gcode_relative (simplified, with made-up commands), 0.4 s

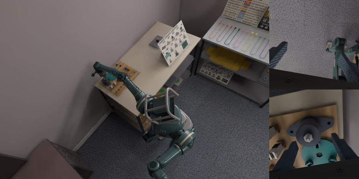R 131 -817 99, -1 0 -100, 22 -98 0, 72. L 314 475 239, 0 0 -100, 0 -100 0, 110. Base. Camera 378 333 1548, -23 -47 -85, -75 64 -15

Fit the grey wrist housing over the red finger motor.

T1 G91 G1 X6.3 Y12.1 Z-20.4 A-0.3 B-0.3 C1.0 S72.1
